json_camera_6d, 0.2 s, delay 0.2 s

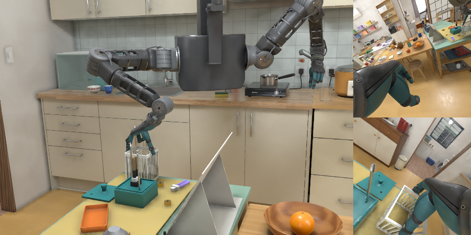R -152 140 1550, 2 97 24, -92 -7 39, 96, tips 15 -13 123, 23 105 125, 6 103 125, -10 43 56. L 712 -168 1945, -14 96 24, 6 -23 97, 23, tips 15 -20 124, 15 -73 125, 7 -43 74, -10 -40 66. Base. Camera 644, -3 -97 -23
{"right": {"position": [-0.152, 0.140, 1.550], "rotation": [-0.393, 0.226, -0.891, -0.919, -0.070, 0.387], "gripper": 0.096, "thumb": [0.015, -0.013, 0.123], "index": [0.023, 0.105, 0.125], "middle": [0.006, 0.103, 0.125], "ring": [-0.010, 0.043, 0.056]}, "left": {"position": [0.712, -0.168, 1.945], "rotation": [-0.988, -0.152, 0.029, 0.064, -0.231, 0.971], "gripper": 0.023, "thumb": [0.015, -0.020, 0.124], "index": [0.015, -0.073, 0.125], "middle": [0.007, -0.043, 0.074], "ring": [-0.010, -0.040, 0.066]}, "base": [0.000, 0.000, 0.000]}

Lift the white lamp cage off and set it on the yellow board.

{"right": {"position": [-0.152, 0.151, 1.551], "rotation": [-0.393, 0.226, -0.891, -0.919, -0.062, 0.389], "gripper": 0.087, "thumb": [0.014, 0.003, 0.127], "index": [0.023, 0.096, 0.127], "middle": [0.006, 0.095, 0.126], "ring": [-0.010, 0.042, 0.056]}, "left": {"position": [0.712, -0.168, 1.945], "rotation": [-0.988, -0.153, 0.029, 0.064, -0.230, 0.971], "gripper": 0.023, "thumb": [0.015, -0.020, 0.124], "index": [0.015, -0.073, 0.125], "middle": [0.007, -0.043, 0.073], "ring": [-0.010, -0.040, 0.066]}, "base": [0.000, 0.000, 0.000]}
